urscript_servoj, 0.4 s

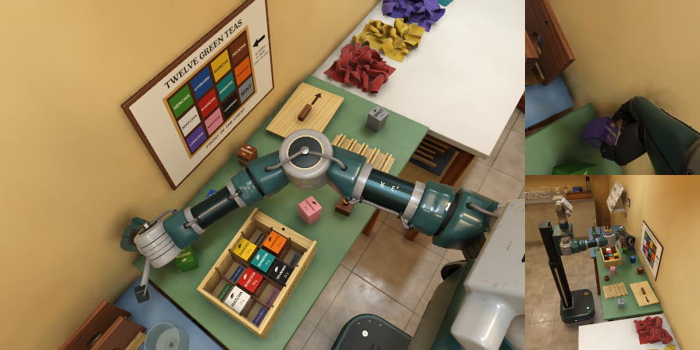R joints 92 -2 -106 61 58 -62 51, 686 128 76, 13 -27 -95, 93 36 2, 24, tips 15 18 124, 15 72 126, 6 43 67, -10 40 60, -21 40 54. Torso joints 627. Base. Camera 220 189 887, 36 -39 -85, -82 -57 -9
servoj([1.6043, -0.0303, -1.8444, 1.0713, 1.0060, -1.0823, 0.8822])
rq_move(190)
set_thumb([0.015, 0.018, 0.124])
set_index([0.015, 0.072, 0.126])
set_middle([0.006, 0.043, 0.067])
set_ring([-0.010, 0.040, 0.060])
set_little([-0.021, 0.040, 0.054])
set_torso([0.627])
set_base([0.000, 0.000, 0.0000])

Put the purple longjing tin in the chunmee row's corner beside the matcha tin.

servoj([1.7402, 0.0636, -1.7378, 1.3958, 1.0416, -1.3501, 1.0421])
rq_move(230)
set_thumb([0.016, 0.031, 0.122])
set_index([0.016, 0.060, 0.123])
set_middle([0.006, 0.043, 0.063])
set_ring([-0.010, 0.041, 0.057])
set_little([-0.022, 0.042, 0.052])
set_torso([0.625])
set_base([0.000, 0.000, 0.0001])
